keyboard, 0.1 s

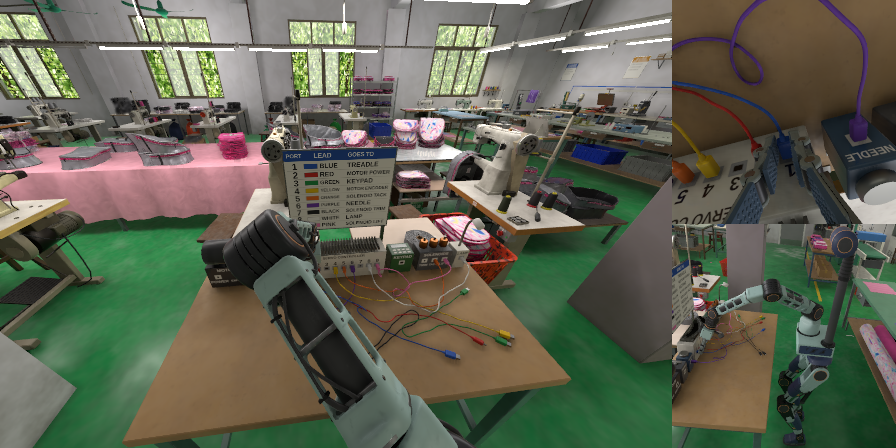R -107 646 658, -4 94 34, -99 0 -12, 17. Base. Head -6 32. Camera 723, 0 53 85, 100 0 0

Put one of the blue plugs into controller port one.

> z10
